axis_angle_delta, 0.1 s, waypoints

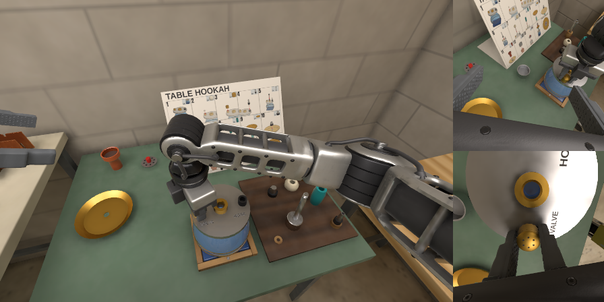R 368 65 148, 0 0 -100, -85 -52 0, 26. L 361 290 365, 58 -58 -57, -71 -71 0, 110. Base. Head 0 43. Camera 123 0 559, 73 0 -68, 0 -100 0

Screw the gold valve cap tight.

right position: -0.1 0.0 0.1; rotation: 0.00 0.00 -1.00 12.7; gripper: 2.3
left position: 0.0 0.0 0.1; rotation: -0.46 0.49 -0.74 0.3
base: 0.0 0.0 0.0
head: -0.1 -0.1
